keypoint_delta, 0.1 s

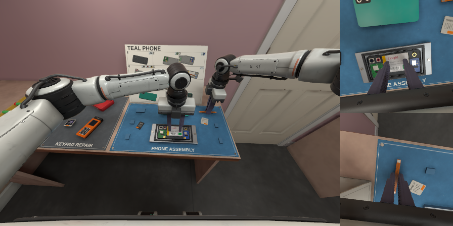R 210 454 425, 0 100 0, -5 0 -100, 9. L 24 430 294, 0 100 0, 100 0 -5, 36. Base. Head 0 48. Camera 472, 0 74 67, 100 0 0

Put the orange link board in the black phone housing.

R500497500500500496500500504 L487495502500500499500500501 B500500500
